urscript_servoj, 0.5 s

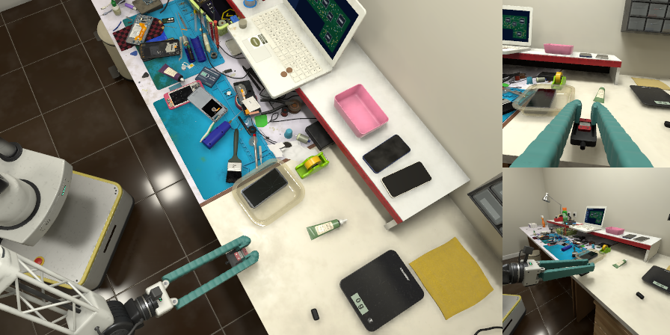R joints 20 31 116 -81 -62 37, 1007 34 81, 65 69 -31, 72 -69 -3, 22. Torso joints 164. Camera 1048 -115 1179, -8 35 -93, 96 27 1
servoj([0.3514, 0.5326, 2.0231, -1.4127, -1.0851, 0.6477])
rq_move(225)
set_torso([0.164])

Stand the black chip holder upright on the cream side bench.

servoj([0.3831, 0.5896, 1.9761, -1.4219, -1.0964, 0.6339])
rq_move(232)
